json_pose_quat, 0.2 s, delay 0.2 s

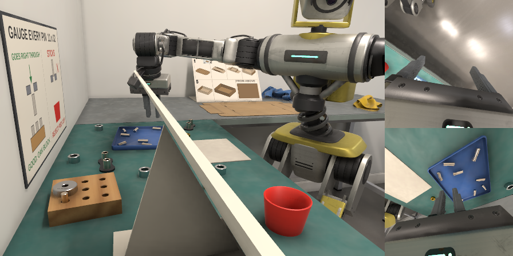R 380 -331 905, -22 -17 -96, 61 -79 0, 18. L 303 463 960, 0 0 -100, 0 100 0, 110. Base. Camera 882 324 1096, -69 -67 -28, -70 71 3
{"right": {"position": [0.380, -0.331, 0.905], "rotation": [0.045, 0.937, 0.320, -0.135], "gripper": 0.018}, "left": {"position": [0.303, 0.463, 0.960], "rotation": [0.000, 0.000, 1.000, -0.001], "gripper": 0.110}, "base": [0.000, 0.000, 0.000]}

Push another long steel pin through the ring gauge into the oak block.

{"right": {"position": [0.360, -0.443, 0.890], "rotation": [0.080, 0.917, 0.318, -0.225]}}
